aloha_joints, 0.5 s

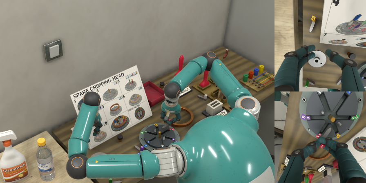R joints 123 45 -73 125 96 -100 72, 372 -51 892, 14 -17 -97, 81 59 1, 0, tips 0 -7 146, 12 2 144, -12 13 147. L joints 79 80 -29 110 -93 104 -37, 504 319 900, 12 2 -99, 10 -100 -1, 27, tips 0 23 145, 12 -21 147, -12 -21 147. Torso joints 362. Base. Camera -616 921 2172, 62 -48 -63, -60 -80 2
[1.371, 1.394, -0.512, 1.921, -1.627, 1.814, -0.652, 0.21, 0.000, 0.023, 0.145, 0.012, -0.021, 0.147, -0.012, -0.021, 0.147, 2.152, 0.787, -1.282, 2.190, 1.683, -1.744, 1.249, 0.00, 0.000, -0.007, 0.146, 0.012, 0.002, 0.144, -0.012, 0.013, 0.147, 0.362, 0.000, 0.000, 0.000]

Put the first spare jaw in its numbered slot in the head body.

[1.370, 1.394, -0.511, 1.922, -1.627, 1.813, -0.652, 0.21, 0.000, 0.022, 0.146, 0.012, -0.021, 0.147, -0.012, -0.021, 0.147, 2.120, 0.766, -1.310, 2.197, 1.637, -1.726, 1.277, 0.00, 0.000, 0.003, 0.141, 0.012, 0.000, 0.142, -0.012, -0.002, 0.141, 0.362, 0.000, 0.000, 0.000]
